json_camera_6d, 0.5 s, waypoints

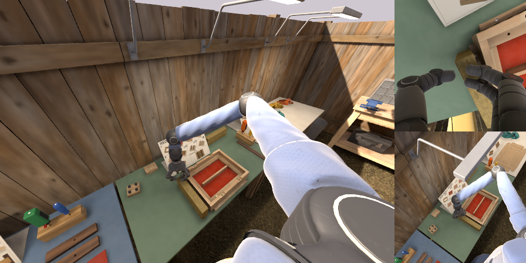R -129 330 912, -1 82 57, 98 -10 16, 18, tips 0 -21 158, 15 20 160, -15 20 160. Base. Camera 926, 0 -80 -60
{"arm": {"position": [-0.129, 0.330, 0.912], "rotation": [-0.186, -0.564, 0.804, 0.982, -0.097, 0.159], "gripper": 0.018, "thumb": [0.000, -0.021, 0.158], "index": [0.015, 0.020, 0.160], "middle": [-0.015, 0.020, 0.160]}, "base": [0.000, 0.000, 0.000]}

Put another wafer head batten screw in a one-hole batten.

{"arm": {"position": [-0.304, 0.300, 0.965], "rotation": [0.297, -0.565, 0.770, 0.955, 0.175, -0.240], "gripper": 0.018, "thumb": [0.000, -0.021, 0.158], "index": [0.015, 0.020, 0.160], "middle": [-0.015, 0.019, 0.160]}, "base": [0.000, 0.000, 0.000]}
